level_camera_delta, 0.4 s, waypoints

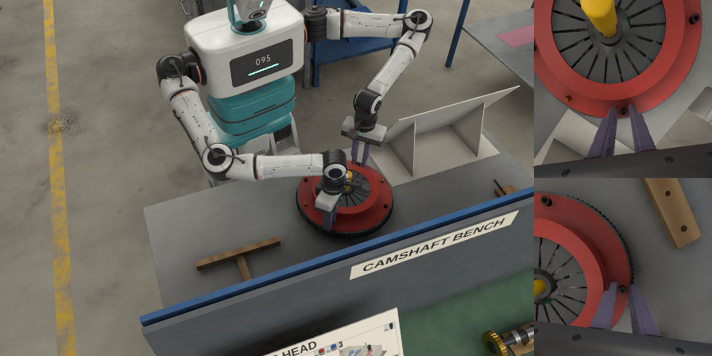R 129 1141 807, 0 100 0, -48 0 -88, 22. L 248 1141 1046, 0 100 0, -89 0 45, 22. Base. Camera 1203, -4 75 66, 100 5 0

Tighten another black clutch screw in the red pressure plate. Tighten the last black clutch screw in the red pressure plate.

R500500501501453500482 L499500500500459500478 B500500500
